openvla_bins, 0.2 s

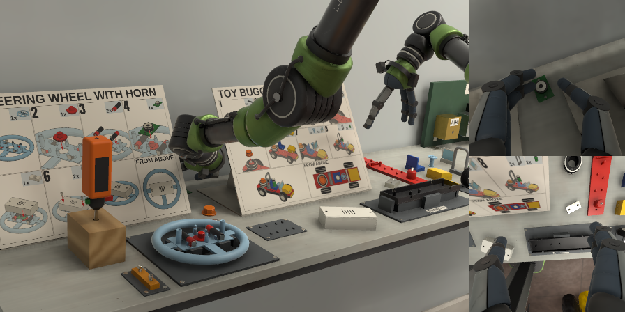R 383 -88 1553, -15 91 39, 81 -11 58, 126, tips 0 -75 146, 12 74 147, -12 74 147. L -111 44 1523, -37 32 87, 93 19 32, 34, tips 0 26 146, 12 -25 146, -12 -25 147. Base. Camera 524, 7 -96 -28

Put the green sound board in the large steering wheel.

128 128 128 128 128 128 255 128 128 128 128 128 128 128 128 128 121 131 131 116 115 117 69 128 128 128 128 128 128 128 128 128 128 128 128
